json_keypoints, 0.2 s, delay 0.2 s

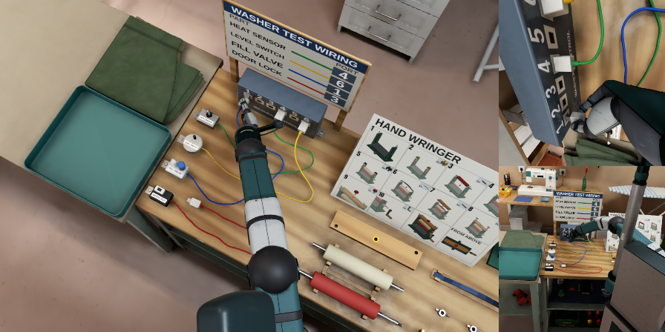R 59 830 82, -10 99 -11, 12 -10 -99, 4, tips 12 32 124, 16 58 126, 7 45 63. Base. Camera 3 245 1337, 3 31 -95, 99 -12 0
{"arm": {"points": [70.6, 710.9, 95.7, 57.4, 830.8, 94.3, 60.2, 828.4, 70.7], "thumb": [12.4, 32.4, 124.0], "index": [15.8, 57.5, 125.5], "middle": [6.5, 45.0, 62.7]}, "base": [0.0, 0.0, 0.000]}

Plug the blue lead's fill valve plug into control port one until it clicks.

{"arm": {"points": [73.8, 716.7, 96.6, 61.2, 836.4, 93.7, 63.4, 834.5, 73.9], "thumb": [17.4, 46.3, 120.0], "index": [19.0, 41.2, 119.9], "middle": [6.5, 44.5, 63.3]}}
